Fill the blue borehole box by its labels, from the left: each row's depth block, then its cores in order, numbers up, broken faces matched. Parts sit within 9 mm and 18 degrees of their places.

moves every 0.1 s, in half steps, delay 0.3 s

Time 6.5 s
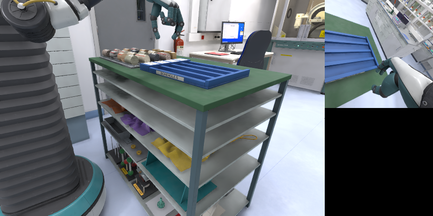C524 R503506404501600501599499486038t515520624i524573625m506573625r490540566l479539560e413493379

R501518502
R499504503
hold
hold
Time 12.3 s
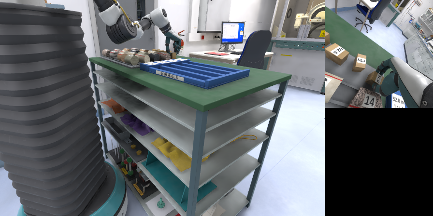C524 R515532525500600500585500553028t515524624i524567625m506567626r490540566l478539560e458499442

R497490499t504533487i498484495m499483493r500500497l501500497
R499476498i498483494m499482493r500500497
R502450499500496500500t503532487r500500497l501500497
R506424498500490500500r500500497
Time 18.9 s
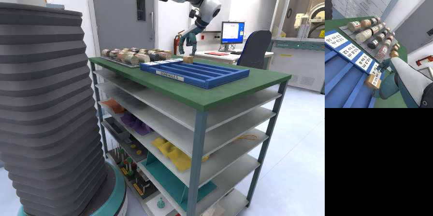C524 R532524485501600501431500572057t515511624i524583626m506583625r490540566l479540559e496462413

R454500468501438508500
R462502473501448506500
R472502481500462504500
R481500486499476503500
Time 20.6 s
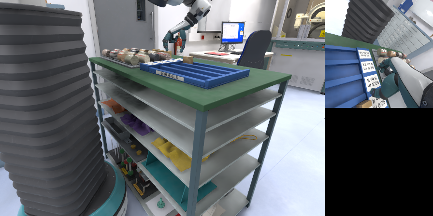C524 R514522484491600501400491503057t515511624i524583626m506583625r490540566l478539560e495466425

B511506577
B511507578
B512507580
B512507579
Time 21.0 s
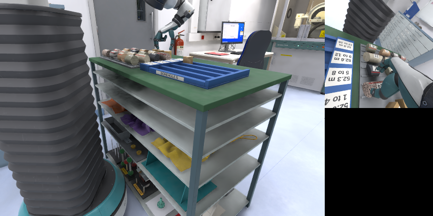C524 R500522513491600499402491485057t515511624i524583626m506583625r490540566l478539560e492466451

B511506576
B510506571
B509506564
B508505556
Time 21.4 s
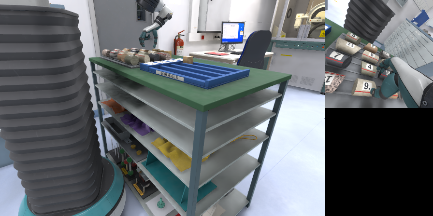C524 R475522545492600497408491462057t515511624i524583626m506583625r490540566l478539560e481466483

B507504546
B505503536
B503502524
B502501512
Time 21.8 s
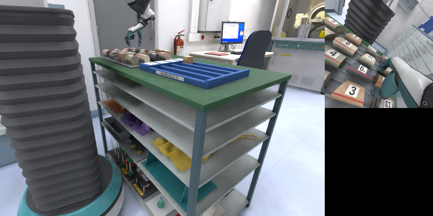C524 R449522566493600495417491445057t515511624i524583626m506583625r490540566l478539560e467466506

hold
hold
hold
hold
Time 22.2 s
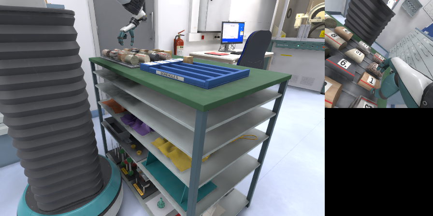C524 R437522573493600494421491439057t515511624i524583626m506583625r490540566l478539560e460466515

hold
R497508497t500502500m500499500
R497520497t501507500i500497500m500497500r500500499l500500499
R499536498t500503500i500499500m500499500
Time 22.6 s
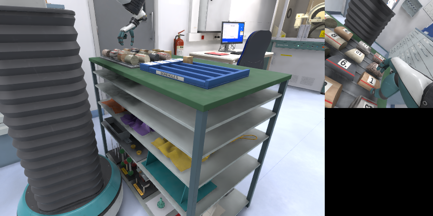C524 R437522573493600495421491439057t515511624i524583626m506583625r490540566l478539560e460466515

R499542498t500499500m500499500r499500500
R499542498r500500501l501500500
R497534497
R499522498
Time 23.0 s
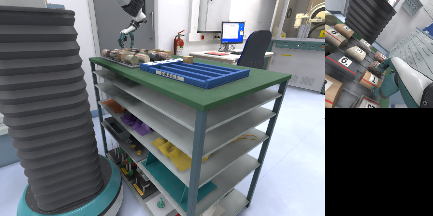C524 R437527573493600495421491439051t515515624i523581626m506582625r490540565l478539559e458468515

R498512496
R499504498
hold
hold
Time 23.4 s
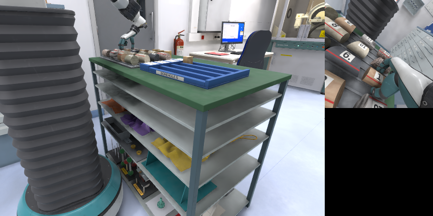C524 R437534573493600494421491439054t515512624i524582626m506581625r490540566l479539559e454473516

hold
Rt500505500i500495500m500495500
hold
Rt500505500i500495500m500495500
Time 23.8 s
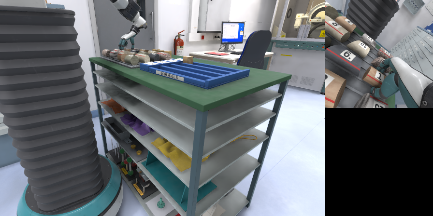C524 R438534573493600494421491439054t515512624i524582626m506581625r490540566l479539559e453473516

Rt500504500i500494500m500501500
Rt500505499i500497499m500498499
Rt501519496i499491498m500491497r500500497l500500498
Rt503531492i499485497m500485496
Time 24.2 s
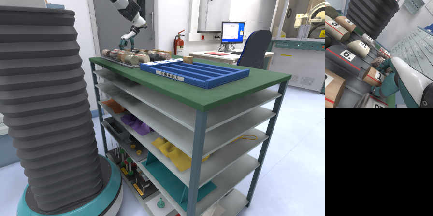C524 R437534573493600495421491439046t515516625i524577626m506577625r490540566l479539559e453473516

Rt503535489i498482496m500483495r500500497l501500497
R498492496t503535489i498481496m500482495r500500497
R498480496r500500497l501501497
R499462498500502500500r500500497
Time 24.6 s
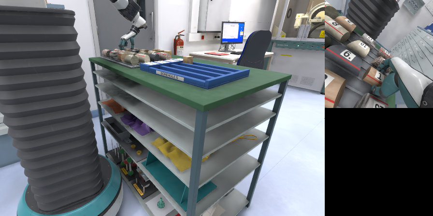C524 R437534573493600495421491439042t515518624i524576625m506576625r490540564l479539557e453473516

R497432503500506500500t504535489m499483495r500500497l500500498
R498410512501516497500r500500497l500500498
R498412531501540497500
R500432550501564497500
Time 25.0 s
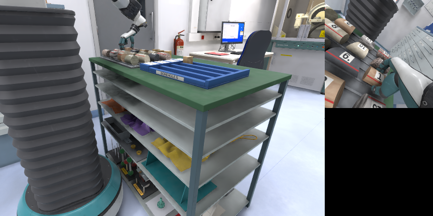C524 R437531573493600494421491440042t515518624i524575625m507575625r491540560l479540554e455472516

R501458565499578498500r499501499l500501499
R505474572499580498500
R508486575500582500500
R511492576500580500500r500501499l500501499
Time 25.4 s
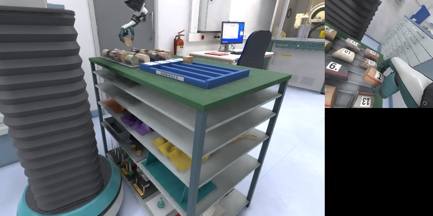C524 R437517580494600497407493465042t515518624i524575625m506575625r491540558l479540552e463462515

R514498574499580498500
R519500575500582496500
R522500571500582496500r500502499
R527500569503582497500
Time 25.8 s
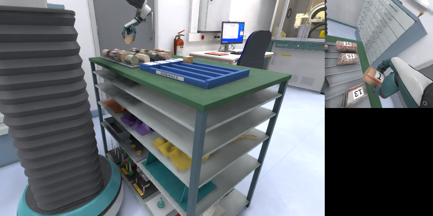C524 R439515595493600499402493518042t515518624i524575625m506575625r490541557l478541551e464459515

R531500563503580497500
R535498557503578497500
R534496549503576497500
R534494538506572498500
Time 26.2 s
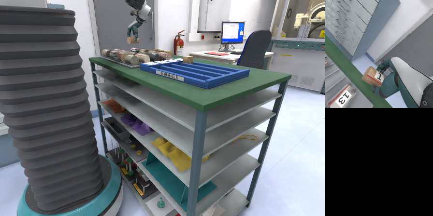C524 R444516609495600502425495566042t515518624i523575625m506575625r490543556l478542551e464460515

R533496527504570498500
R532498519504570498500
R533500512501570497500
R533502506501570497500
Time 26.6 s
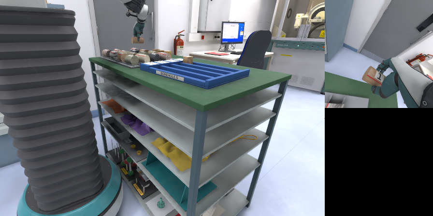C524 R451516619498600505465495593042t515518624i523575625m506575625r490543556l478542551e462465514

R530502500503566497500
R524500496506558498500
R517498495506544498500
R511496495504530498500
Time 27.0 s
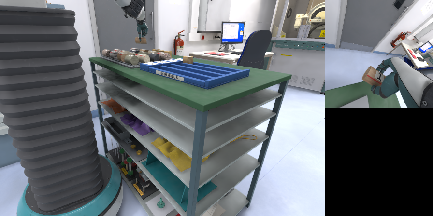C524 R458517622500600506510494599042t515518624i523575625m506575625r490543556l478542551e459470513

R507494495
hold
hold
hold
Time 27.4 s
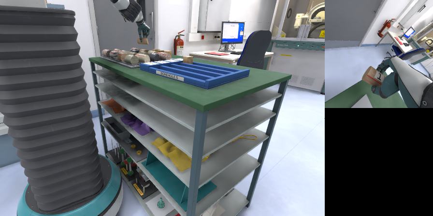C524 R461518622503600508536491593042t515518624i523575625m506575625r490543556l478542551e455475513

hold
B494501495
B484503486
B473505476
B462507467
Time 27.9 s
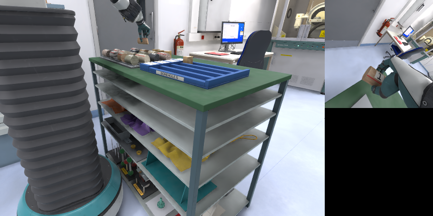C524 R462518621503600508537491593042t516518624i523575625m506575625r490543556l478542551e455475513

B452509459
B445511453
B439512447
B435513443
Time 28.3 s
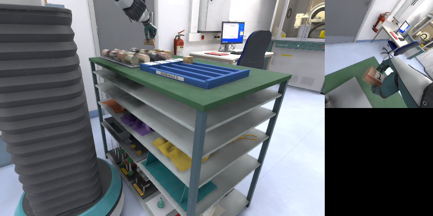C524 R479518602504600507544492590042t516518624i523575625m506575625r490543556l478542551e464474497

B434514442
B434514442
Rt502536488 B436514444
B440513448
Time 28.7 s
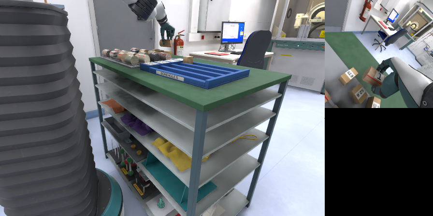C524 R510518556505600507557491582042t516518624i523575625m506575625r490543556l478542551e478474457

B447511453
B456509460
B464507468
B474505478
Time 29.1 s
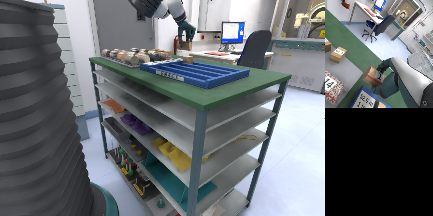C524 R533518504506600507570491571042t515518624i523575625m506575625r490543556l478542551e485475412

B485502487
hold
hold
hold
